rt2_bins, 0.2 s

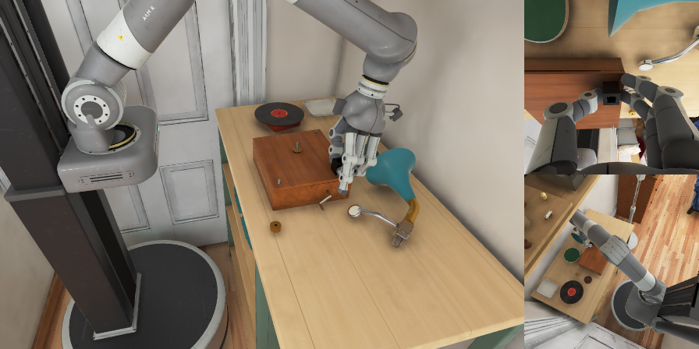R 596 -182 102, -24 -3 -97, -1 -100 4, 22, tips 0 -24 175, 30 24 178, 0 21 178, -30 94 177. Base. Camera 282 -742 550, 17 77 -62, 98 -21 1

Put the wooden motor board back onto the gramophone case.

0 128 128 125 128 128 128 244 128 128 128 128 128 128 128 128 128 128 128 128 128 128 128
